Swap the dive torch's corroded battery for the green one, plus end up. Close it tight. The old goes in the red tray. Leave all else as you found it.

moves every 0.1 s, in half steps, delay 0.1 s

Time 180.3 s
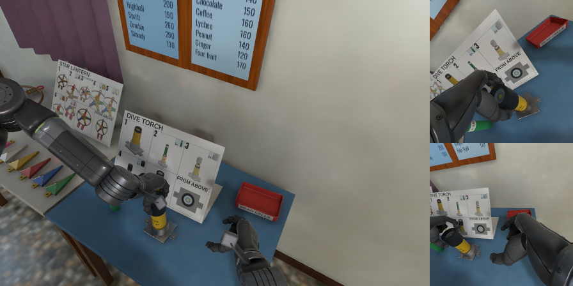C543 R514647326441571539556500583041t515508624i515585626m506543574r490540566l479539559e542660224 L467663358500600500455500411055t515489625i524418626m506418626r490460565l478461559e389584363

L498498499t500501500i500505500m500500499
Lt499498500i500501500m500502500
Lt500489499i499504499m500505499r500500499l500500499
Lt501480497i499508499m500510498r500500497l500500497
L498498499501498498500t501477496i499510498m500511497l501500497
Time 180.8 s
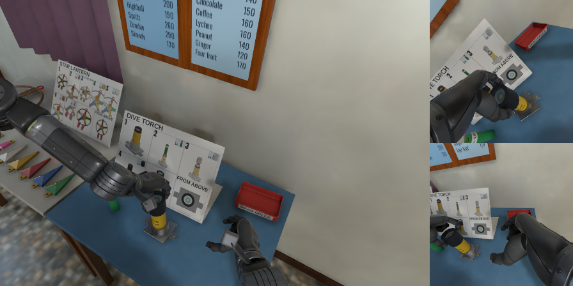C543 R514647326441571539556500583041t515508624i515585626m506543574r490540566l479539559e542660224 L467663358499600500443500418052t515487624i524420625m506420625r490459565l479461559e384584364

L498496499501494498500t501477496i499512498m500513497r500500497
L498496499500482500500r500500497l501499498
L498494499500462500500l500500498
L498494499500436500500i499511499r500500497l500500498
L498494499500410500500l500500498e580494482
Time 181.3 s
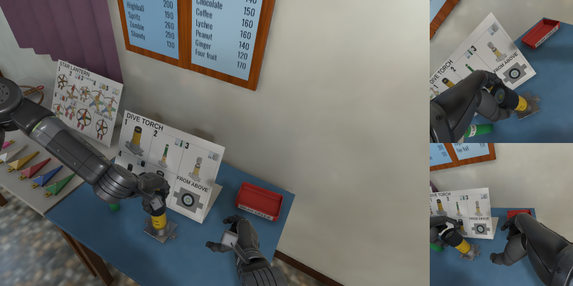C543 R514647326441571539556500583041t515508624i515585626m506543574r490540566l479539559e542660224 L467663358500600500458500409051t515487624i524421625m507421625r490460561l479460555e387584363

L498494499500390500500r500499497l500499498
L498494499500382500500e593508473
L498494499500380500500t502477496r500499498l500499498
L498494499500380500500
L496494499500388500500e559524482
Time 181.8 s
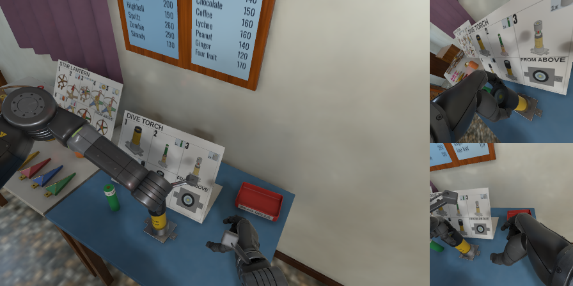C543 R514647326441571539556500583041t515508624i515585626m506543574r490540566l479539559e542660224 L467663358500600500548500412051t515487624i524421626m507421625r490459557l478459552e407586359

L496498499500410500500t503477496r500499499l500499499e545510482
L498496499500440500500e531490478
L498496499500470500500
hold
hold
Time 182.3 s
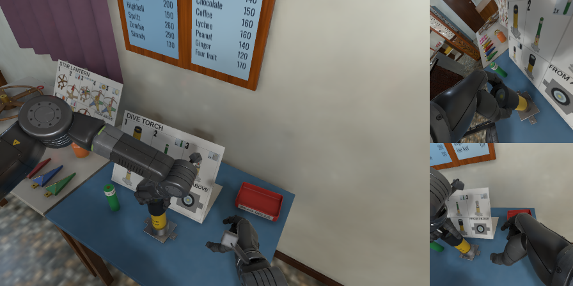C543 R514647326441571539556500583041t515508624i515585626m506543574r490540566l479539559e542660224 L467663358500600500587500451051t516487624i524421626m507421625r490458556l478458551e417587354

hold
L498478499
L498458499
L496444499e491460487
L496442499e496450478
L496436499e492458483
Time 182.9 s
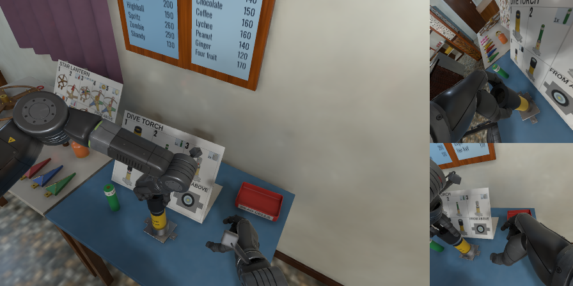C543 R514647326441571539556500583041t515508624i515585626m506543574r490540566l479539559e542660224 L467656358500600500587500451051t516487624i524421626m507421625r490458556l478458551e416584354

L495434503501502498500e483470493
L479446515502512492500
R493498502 L461464526506524487500
R480500511 L447480532508532481500
R462504522 L444486534508534479500t500477496r500499500
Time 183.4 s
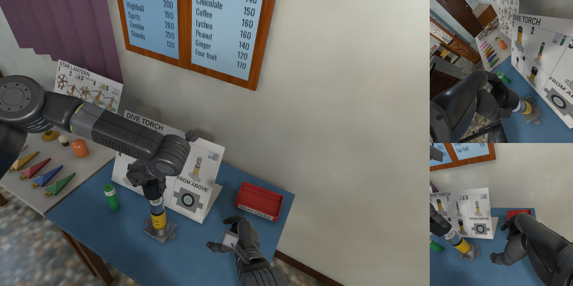C543 R514647326441571539556500583041t515508624i515585626m506543574r490540566l479539559e542660224 L464644360504600501583497445051t516487624i524421626m507421625r490458556l478458551e408575353

R443510538 L446490536506534479500
R428512548 L445490538506536479500
R417514555 L445490538508536479500
R412514558 L443490538509536478500e376510510
R410514557 L444490536508534479500e378518504
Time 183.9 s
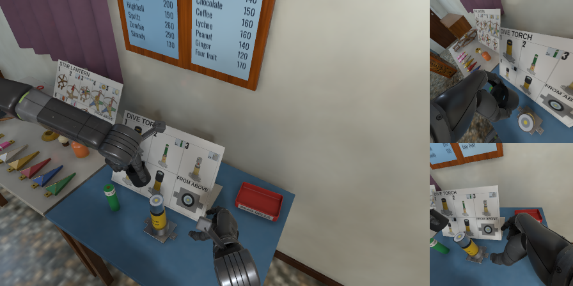C543 R500650335441571539556500583041t515508624i515585626m506543574r490540566l479539559e539665238 L451641369523597504562488422050t515487624i524421626m507421625r490457556l478458551e381573359

R412514558 L446490536508534479500e371526498
R418514553 L446492536508534479500
R425512549 L445492538508534479500
R444510536 L445490538506534479500
R462506524 L447490539508536479500
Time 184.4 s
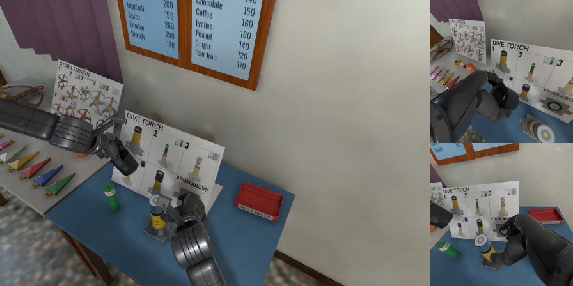C543 R480654349441571539556500583041t515508624i515585626m506543574r490540566l479539559e528671259 L439639379540592500534485407050t515487624i524421626m507421625r490457556l478458551e350581358

R480504511 L448492537509536478500
L449490537509534478500
L448492537506534479500
L449492537508536479500
L449492537508536479500
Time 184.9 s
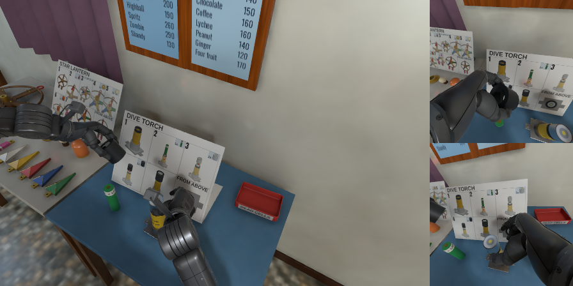C543 R474655353442571539556500583041t515508624i515585626m506543574r490540566l479539559e524672263 L426637388555583491503488401050t515487624i524421626m507421625r490457556l478458551e324598348

L449490537508536479500
R501498498 L452490536508534481500t502477496
L457492533508532481500
L465494527507526483500
L476494518505518489500
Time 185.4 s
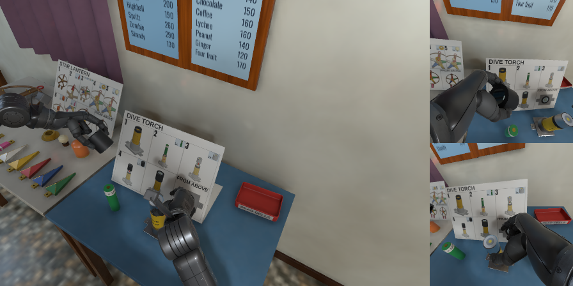C543 R474655353442571539556500583041t515508624i515585626m506543574r490540566l479539559e524672263 L415636397564574479473496404050t515487624i524421626m507421625r490457556l478458551e313609338

L487494509504510495500
hold
hold
hold
hold
hold
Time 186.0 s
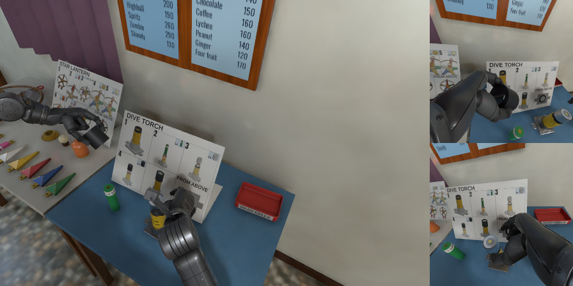C543 R474655353442571539556500583041t515508624i515585626m506543574r490540566l479539559e524672263 L411635399566571475465500406050t515487624i524421626m507421625r490457556l478458551e312610337

hold
R503498497 L503496497
L504496495
hold
R501498496
L501498498
hold
R496504501t500505500i500496500
